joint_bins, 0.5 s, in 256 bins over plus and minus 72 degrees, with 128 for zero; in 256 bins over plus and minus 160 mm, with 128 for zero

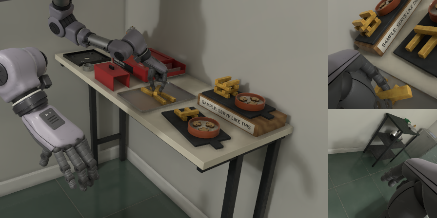R joints 3 27 114 23 -78 11, 491 -382 218, 0 0 -100, 100 0 0, 96, tips 15 -12 123, 26 105 124, 5 106 125, -16 106 122, -40 102 103. L joints -26 20 111 -9 -57 49, 336 412 74, 0 1 -100, -85 -53 0, 3, tips 14 -34 124, 21 -59 126, 5 -44 67, -12 -41 59, -27 -39 54. Torso joints 642. Base. Camera 884 -860 652, -34 83 -44, 92 40 5

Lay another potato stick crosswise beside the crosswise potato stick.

128 128 128 128 128 128 255 128 128 128 128 128 128 128 128 128 128 128 128 128 128 128 158 133 111 188 130 36 0 128 128 128 128 128 128 128 128 128 128 128 128 128 128 128 128 128 128 128
